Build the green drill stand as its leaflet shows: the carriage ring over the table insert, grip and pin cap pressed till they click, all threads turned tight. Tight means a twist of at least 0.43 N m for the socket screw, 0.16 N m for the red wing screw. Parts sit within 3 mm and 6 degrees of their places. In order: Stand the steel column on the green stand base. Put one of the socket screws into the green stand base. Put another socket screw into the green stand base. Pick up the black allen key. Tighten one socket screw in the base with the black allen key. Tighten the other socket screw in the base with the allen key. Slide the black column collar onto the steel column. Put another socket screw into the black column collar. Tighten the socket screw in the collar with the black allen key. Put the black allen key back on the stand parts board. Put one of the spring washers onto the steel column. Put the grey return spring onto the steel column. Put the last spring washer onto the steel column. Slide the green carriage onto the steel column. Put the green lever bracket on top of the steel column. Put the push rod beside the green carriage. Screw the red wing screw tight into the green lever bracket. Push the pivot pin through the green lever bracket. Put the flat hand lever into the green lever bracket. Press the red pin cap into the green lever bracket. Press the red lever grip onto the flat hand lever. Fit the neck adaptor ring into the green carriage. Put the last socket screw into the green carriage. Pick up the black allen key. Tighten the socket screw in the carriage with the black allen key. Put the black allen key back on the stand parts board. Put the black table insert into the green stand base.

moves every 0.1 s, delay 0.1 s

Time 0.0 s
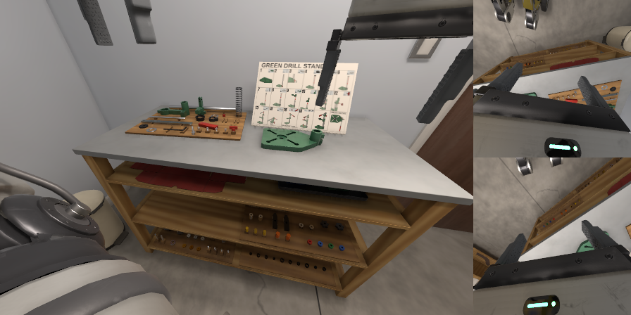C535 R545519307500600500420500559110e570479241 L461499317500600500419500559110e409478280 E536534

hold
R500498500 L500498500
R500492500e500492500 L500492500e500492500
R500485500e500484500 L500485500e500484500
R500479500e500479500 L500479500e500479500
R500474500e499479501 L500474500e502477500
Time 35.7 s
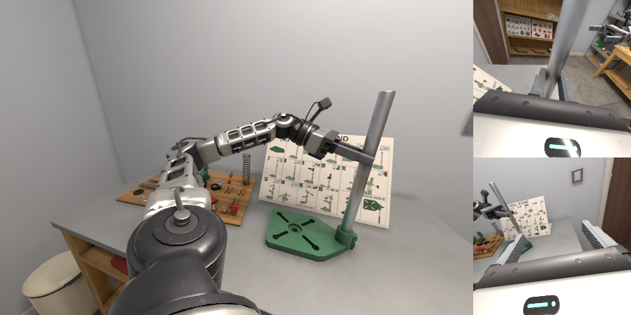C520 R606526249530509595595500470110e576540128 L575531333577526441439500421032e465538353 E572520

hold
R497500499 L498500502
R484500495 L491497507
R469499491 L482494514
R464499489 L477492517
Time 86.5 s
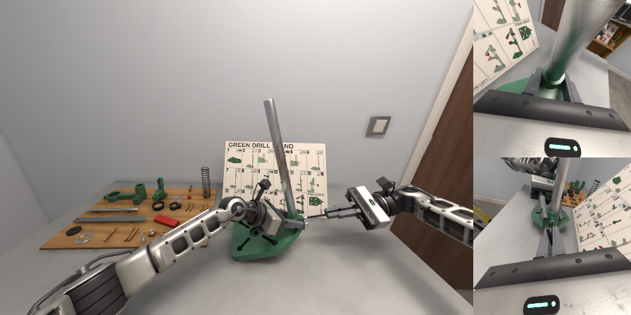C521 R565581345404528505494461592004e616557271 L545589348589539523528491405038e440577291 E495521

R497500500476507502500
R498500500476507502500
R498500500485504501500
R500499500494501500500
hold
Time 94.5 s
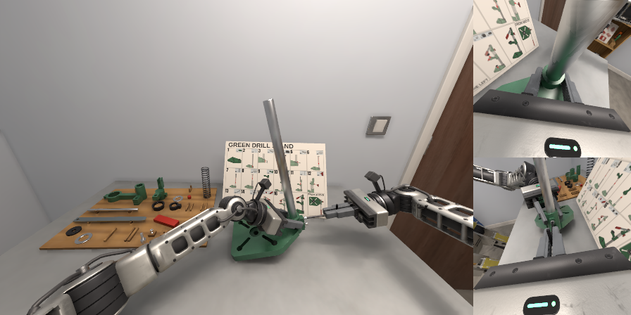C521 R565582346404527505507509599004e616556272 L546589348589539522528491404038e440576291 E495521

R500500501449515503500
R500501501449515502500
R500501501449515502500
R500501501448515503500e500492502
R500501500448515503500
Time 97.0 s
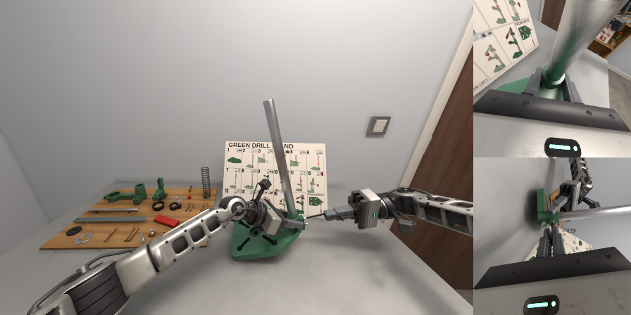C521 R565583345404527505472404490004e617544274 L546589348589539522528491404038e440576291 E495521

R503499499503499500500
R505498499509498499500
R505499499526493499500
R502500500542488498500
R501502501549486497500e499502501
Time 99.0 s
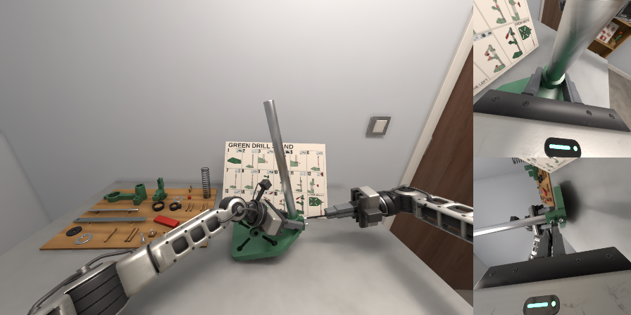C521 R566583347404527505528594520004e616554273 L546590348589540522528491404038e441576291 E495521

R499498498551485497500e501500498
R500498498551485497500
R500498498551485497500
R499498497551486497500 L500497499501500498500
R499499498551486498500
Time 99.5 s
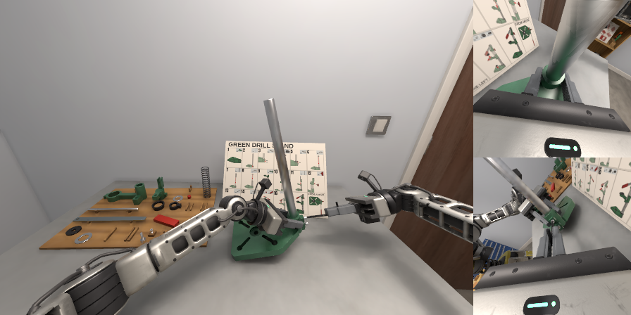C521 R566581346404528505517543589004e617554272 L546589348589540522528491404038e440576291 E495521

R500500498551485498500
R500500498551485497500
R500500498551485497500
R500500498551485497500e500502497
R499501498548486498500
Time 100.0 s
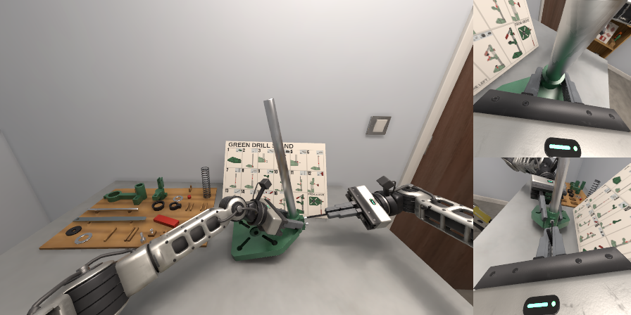C521 R566581345404528505490451587004e617557271 L546589348589539522528491404038e440576291 E495521

R497501499530492499500
R495502499
R496500500493502500500 L500497500
R497499500482505501500
R497499500475507501500
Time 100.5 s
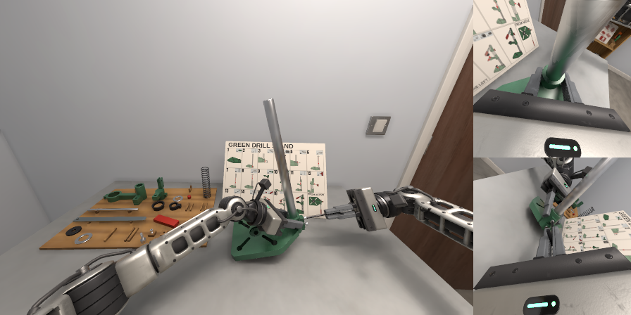C521 R565582345404528505481424562004e617558270 L546589348589539523528491404038e440577291 E495521

R497499500475507502500
R498499500484504501500
hold
hold
hold
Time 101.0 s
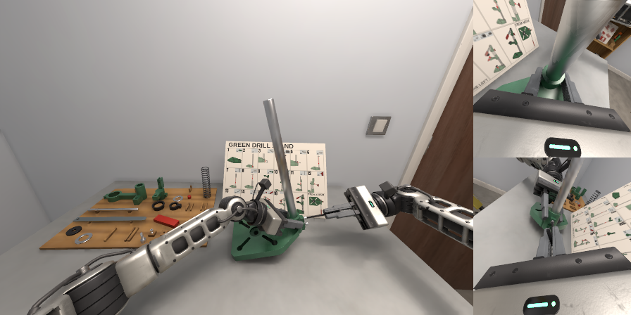C521 R565582345404528505488443582004e617558271 L546589348589539522528491404038e441577291 E495521

R499499500478506502500
R499499501457512503500
R499499501449515503500
R499499501449515503500
R500500501448515503500e500493504
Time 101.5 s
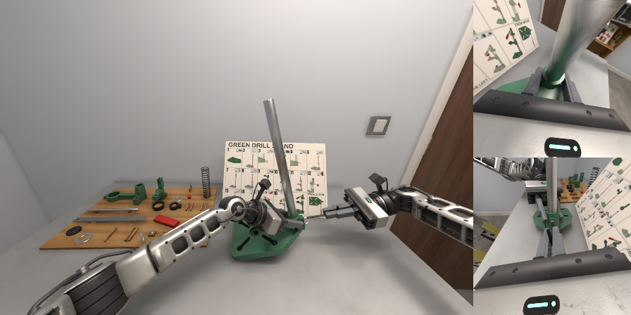C521 R564582346404528505502490599004e617556271 L546589348589539522528491404038e440577291 E495521

R500500502448515503500
R500500501449515503500
R500501501449515503500
R500501501448515503500
R500501501448514503500
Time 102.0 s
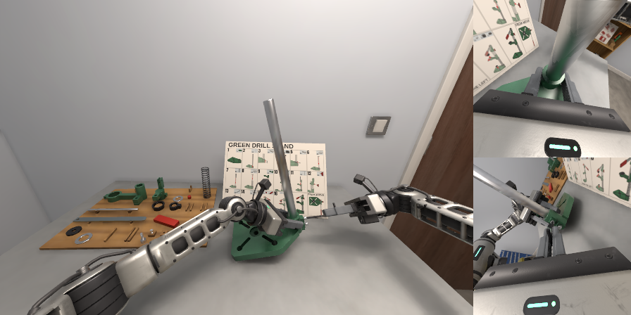C521 R565582347404527505526581553004e616554273 L546589348589539522528491404038e441577291 E495521

R500501500449514503500
R500501500449515502500e501492501
R500501499448515502500
R500501499448515503500
R500502498448515503500
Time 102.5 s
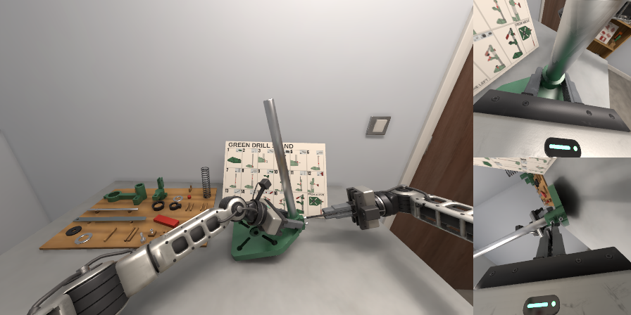C521 R565583347404528505524591466004e616551274 L546589348589539523528491404038e441576291 E495521

R500501498448514502500
R499500498448514502500
R499500498449515503500
R499500498449515503500
R499500498448514503500e500492500
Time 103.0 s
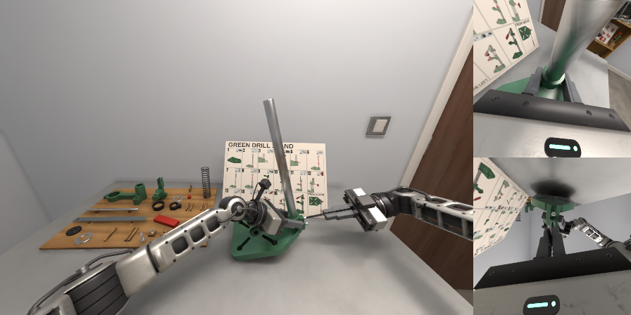C521 R565583346404527505501523403004e617549273 L546589348589539522528491404038e440577291 E495521

R499499498448514503500
R499499497448514502500
R499499497448514502500
R499499498448515503500
R498498499449515503500
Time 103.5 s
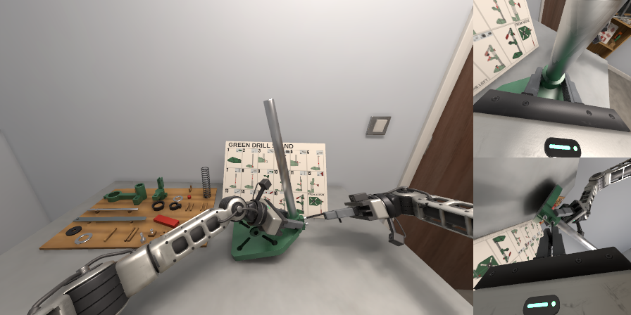C521 R565583345404528505476426437004e617545273 L546589348589539522528491404038e440577291 E495521

R498498499452513503500
R499498499470508502500
R499499499489503500500
hold
hold
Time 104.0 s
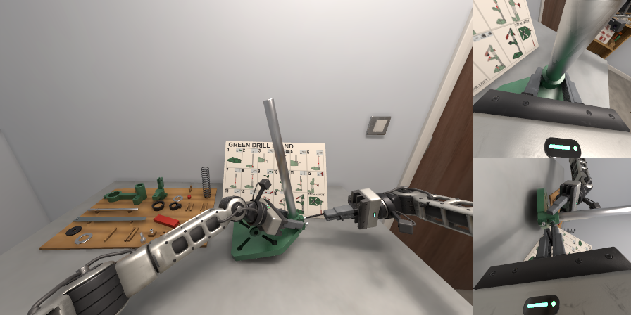C521 R565583345404528505472405489004e617544273 L546589348589539522528491404038e440577291 E495521

R502499499503499500500
R505498499509497500500
R505499500525493499500e500500500
R502501500541488498500e499501501
R501501501549486497500
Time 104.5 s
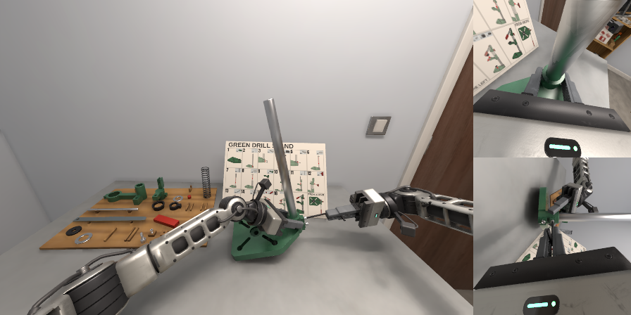C521 R566582345404527505472408471004e617544273 L546589348589539522528491404038e441576291 E495521

R501501501551486497500
R500501501552485497500
R500500501551485497500
R500500501551486497500
R500499501551486498500
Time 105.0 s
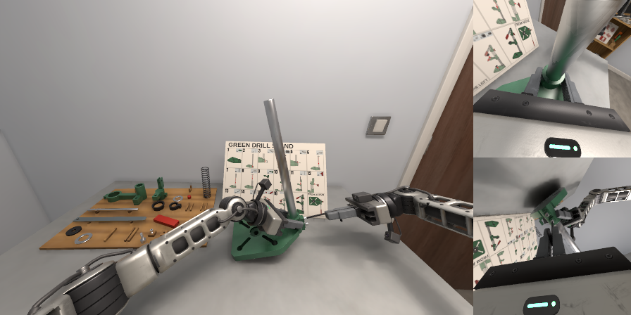C521 R566583345404528505487472405004e617547273 L546589348589539522528491404038e441576291 E495521

R500499501551485498500
R500499502551485497500
R500499502551486497500e499502501
R500498501551486498500
R499498500552486497500
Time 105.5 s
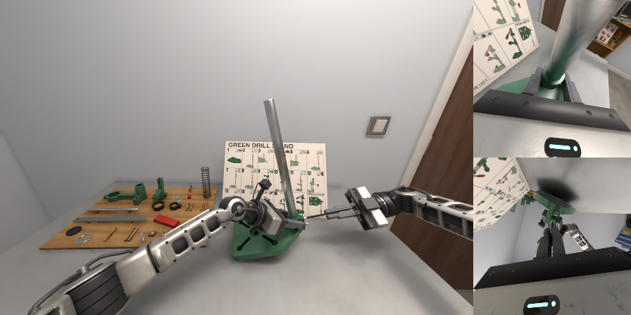C521 R566583347404527505516569429004e616550274 L546589348589539522528491404038e441577290 E495521

R499498500552486497500
R499497500551486497500
R499498500551485498500
R500498499551485497500
R499498499551485497500e500502499
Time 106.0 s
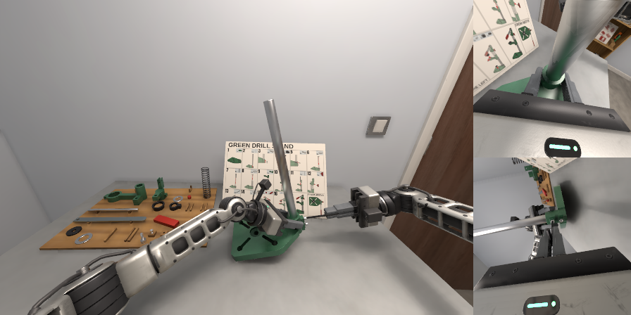C521 R566582347404528505528595511004e616553273 L546589348589539522528491404038e441577291 E495521

R499497498551486497500
R499498498551485498500
R500499498551485498500
R500499498551485498500
R499499498551486497500e501503498
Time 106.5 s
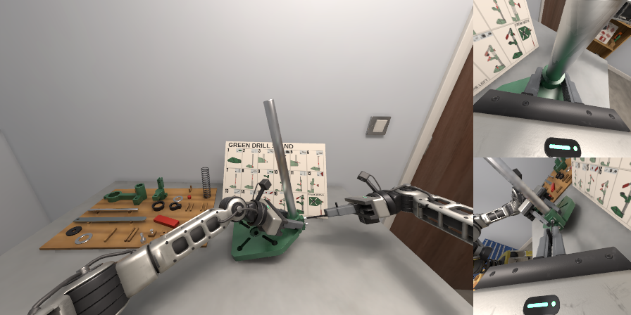C521 R566582346404527505514534593004e616556272 L546589348589539522528491404038e441577290 E495521

R499499498551486497500
R500499497551485497500
R500500497551485497500
R500501498551485498500
R500501498548486498500e500503499
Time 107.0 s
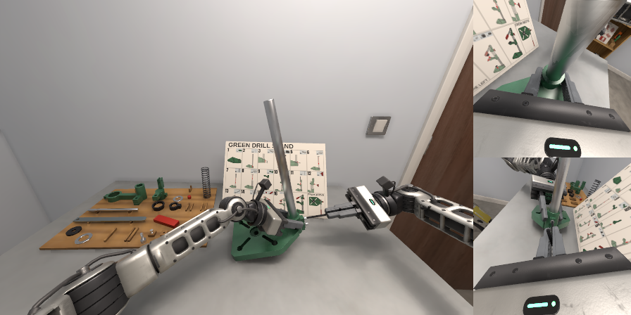C521 R566581345404528505491451587004e617557270 L546589348589539522528491404038e441577291 E495521

R497501499530492499500
R495501500
R496500500493502500500
R497500500481505501500
R497499500475506501500
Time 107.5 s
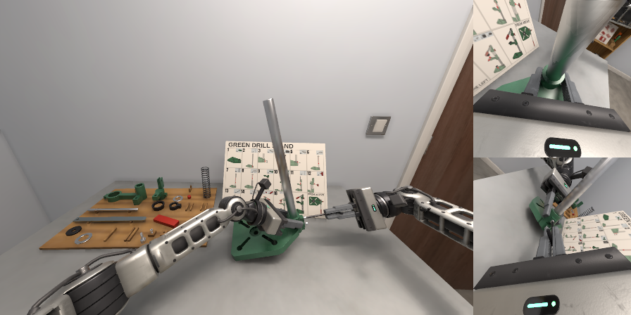C521 R565582345404527505481421559004e617558270 L546589348589539523528491404038e440577291 E495521

R497499500475507501500
R497499499484505501500
hold
hold
hold
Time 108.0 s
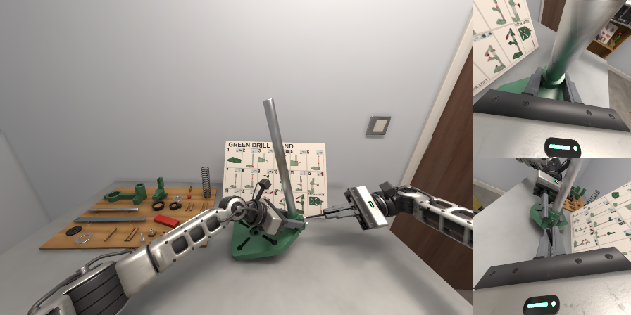C521 R564582345404528506489444582004e617557270 L546589348589539522528491404038e440577291 E495521

R499499500478505502500
R499499501457512503500
R499499502449514503500
R499499502449514503500
R499500502448515503500e500492503
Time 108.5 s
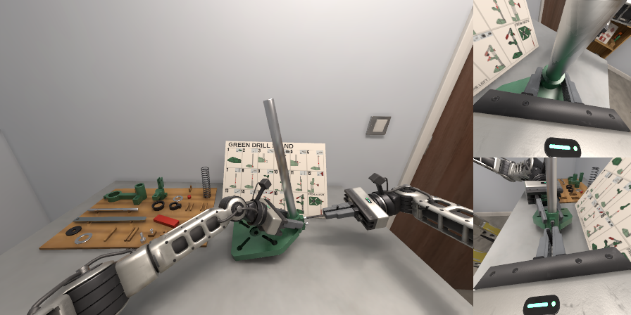C521 R564582346404527505505500600004e616556272 L546589348589539522528491404038e440577291 E495521

R499500501448515502500
R499500501449515502500
R500501501449515503500
R500501501448515503500
R500501500448515503500
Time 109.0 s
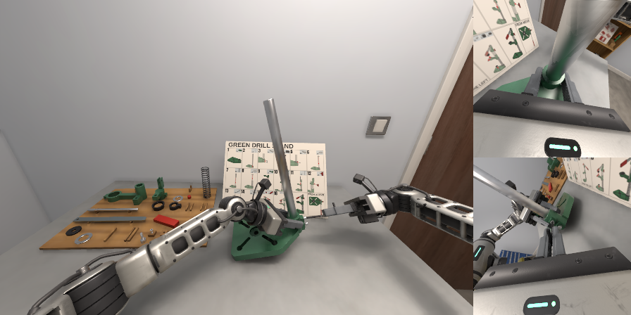C521 R564582347404528505525575561004e616553273 L546589348589539522528491404038e440577291 E495521

R500501500449515503500
R500502500449515503500
R500501499448514502500
R499501499448515502500e501492501
R499501498448515503500
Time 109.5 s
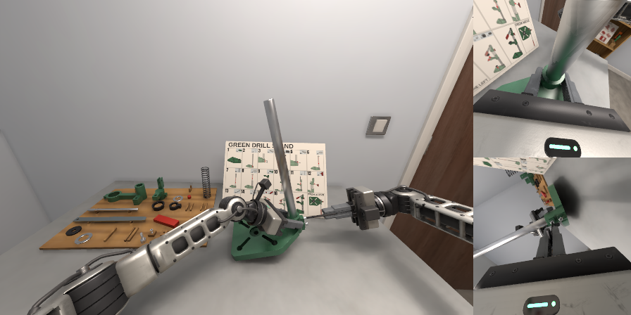C521 R565583347404527505524591466004e616552273 L546589348589539522528491404038e441576291 E495521

R500501498448515503500
R500501498448514503500
R499500498449514502500
R499500498449514502500
R499500498448515503500
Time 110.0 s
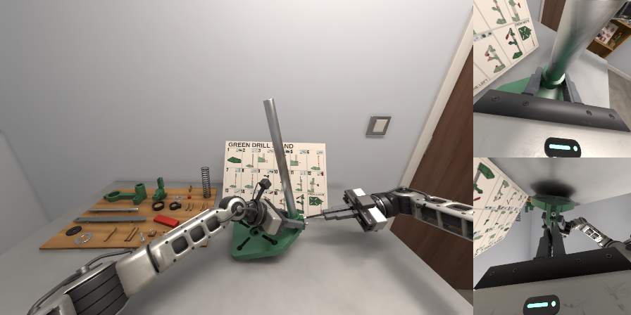C521 R565584346404527505501522403004e617549274 L546589348589539522528491404038e440576291 E495521

R499500497448515503500e501492500
R499499497448515502500
R499498498448514502500
R499498498449514503500
R498498499449514503500
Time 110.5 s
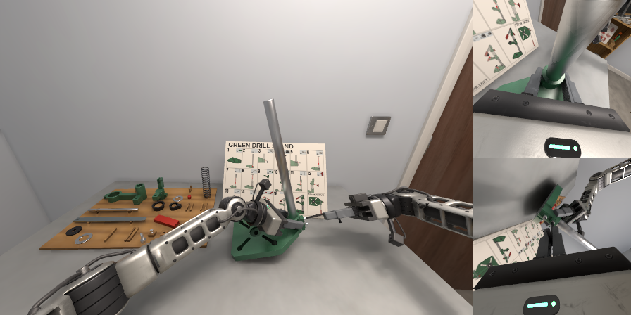C521 R565584345404528505477433430004e617546273 L546589348589539522528491404038e441577291 E495521

R498498499452514503500
R499499499469509502500
hold
hold
hold
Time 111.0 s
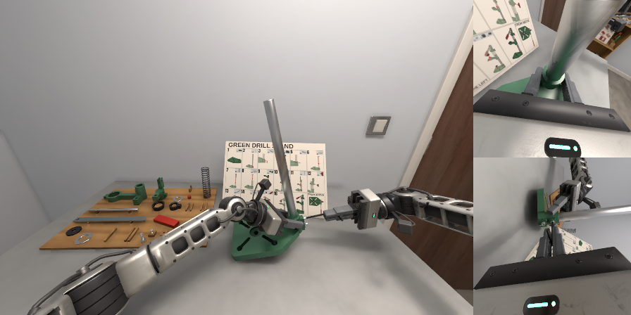C521 R564583345404527505472404490004e617544273 L546589348589539522528491404038e441577291 E495521

R502499499503499500500
R505498499508497499500
R505499500525493498500
R502500500542488498500
R501501500550486498500e500503500
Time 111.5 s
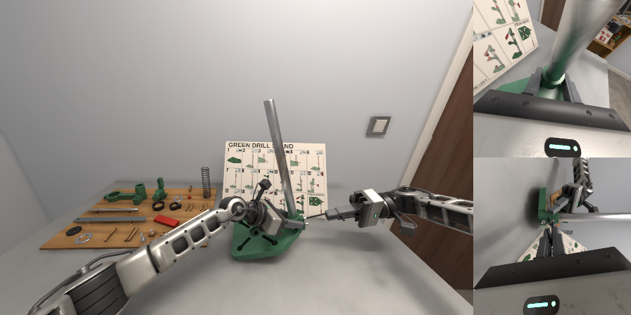C521 R566583345404528505472408472004e617545273 L546589348589539522528491404038e441577291 E495521

R501501501551486497500
R500500502551486497500
R500501501551485497500
R500500501551485497500
R500499501551486497500
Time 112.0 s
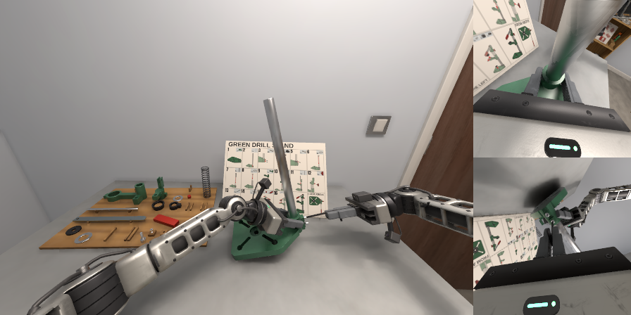C521 R566583345404528505490482402004e617547273 L546589348589539522528491404038e441576291 E495521

R500499501551486498500
R500499501551486498500
R500499502551485497500e498502502
R500498501552485497500
R499497501552486497500
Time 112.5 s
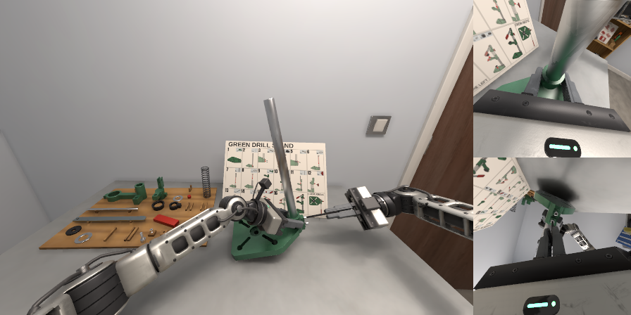C521 R566583346404528505514562422004e617549274 L546589348589539522528491404038e440576291 E495521

R499498500551486497500
R499498500551486497500
R499498499551485498500
R500498499551485498500
R500498499551486497500e501501498
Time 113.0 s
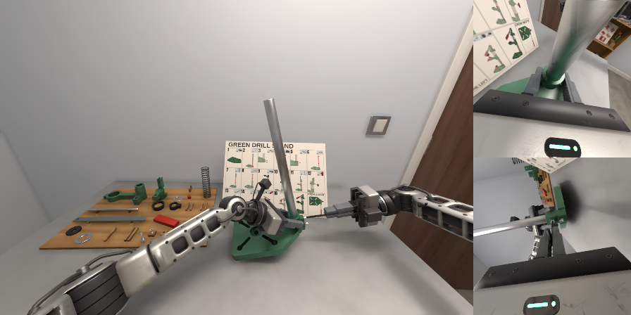C521 R566582347404527505528595511004e617552273 L546589348589539522528491404038e441576291 E495521

R499498499551486497500
R499497498551485497500
R499499498551485497500
R499499498551485498500
R500499497551485498500
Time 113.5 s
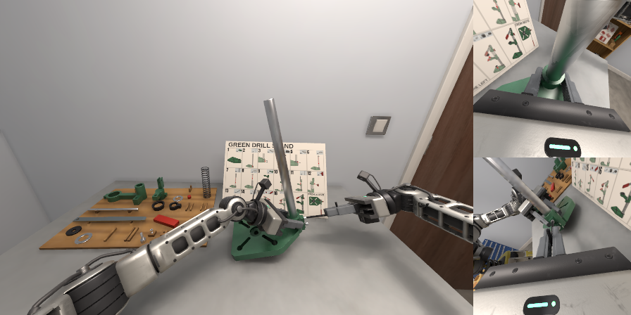C521 R565581346404528505515534593004e617555272 L546589348589539522528491404038e441576291 E495521

R500499497551485497500
R500500497551486497500e501503498
R499500498551485498500
R500500498551485498500
R500501498548487498500
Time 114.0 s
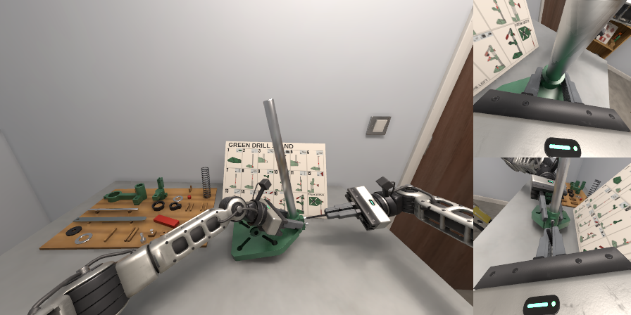C521 R565582345404527505491451587004e617557271 L546589348589539522528491404038e441577291 E495521

R497501499530492498500
R495501500
R496500500493502500500
R497500500482505501500
R497499500476506502500
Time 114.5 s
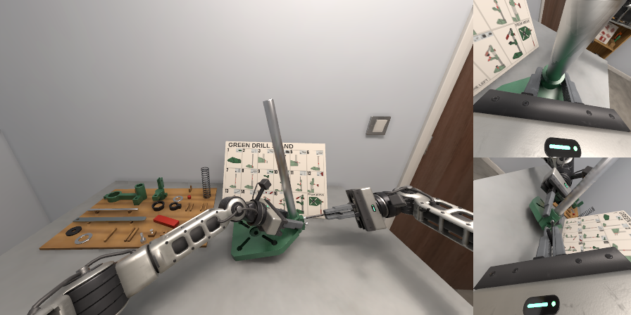C521 R565582345404528506481424562004e617559270 L546589348589539522528491404038e440577291 E495521

R497499500475507502500e501494502
R497499499483505501500
R499499499
hold
hold
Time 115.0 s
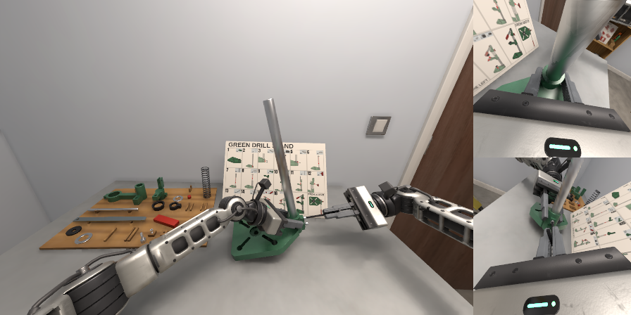C521 R564582345404528506488444582004e617557270 L546589348589539522528491404038e440577291 E495521

R499499500479505501500
R499499501458511503500
R499499501450514503500
R499499501450515503500
R499499501450515503500
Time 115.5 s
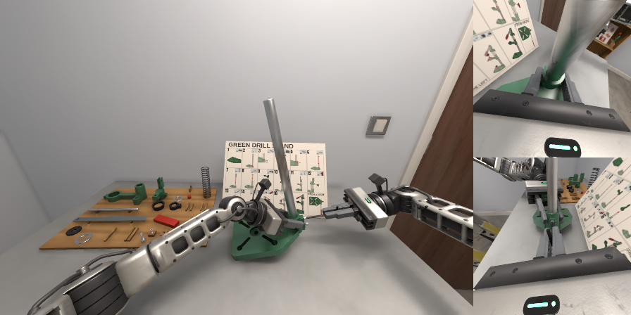C521 R564582346404528505505498600004e617555271 L546589348589539522528491404038e440577291 E495521

R499500502450514503500
R500500502449514503500
R500501501449514503500e499494503
R499501501450515502500
R500501500450515502500
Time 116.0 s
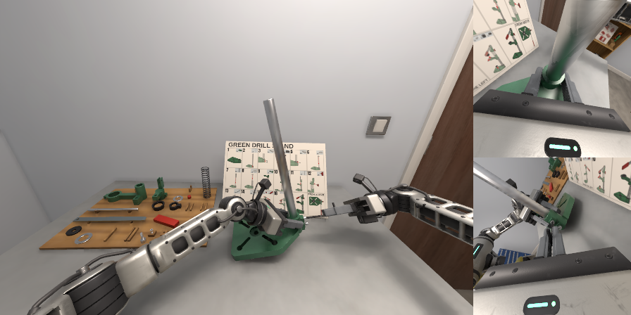C521 R564582347404527505525579556004e616553273 L546589348589539522528491404038e441577290 E495521

R500501500450514502500
R500501500450514503500
R500501499450514503500
R500501499449515503500
R500501499449515502500e501492501
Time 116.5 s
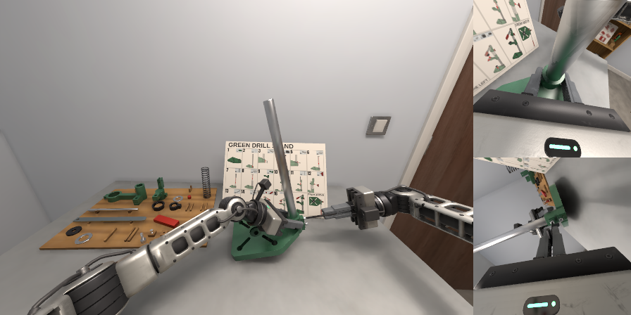C521 R564583347404527505525593472004e616552274 L546589348589539522528491404038e441577291 E495521

R499501498450514502500
R499501498450514503500
R499501498450514503500
R499500498449514502500
R499500498449514502500
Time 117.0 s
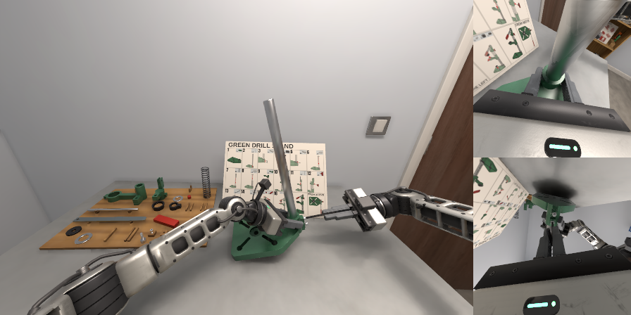C521 R565584346404527505504531405004e617549274 L546589348589539522528491404038e440577291 E495521

R499500497450514503500
R499500497453513502500
R499499498470508501500
Re500496500
hold
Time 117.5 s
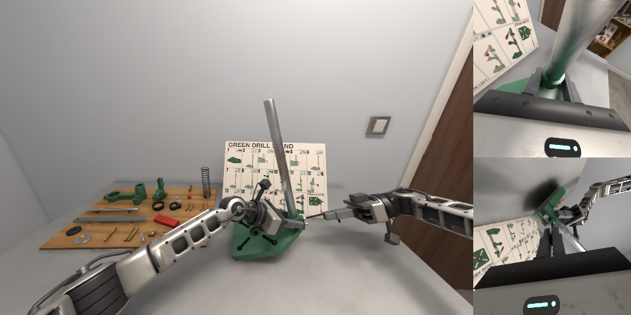C521 R564584345404528505481451415004e617546273 L546589348589539522528491404038e441577291 E495521

R499500500500500500500
hold
hold
R502499499503499500500
R505498499508498499500
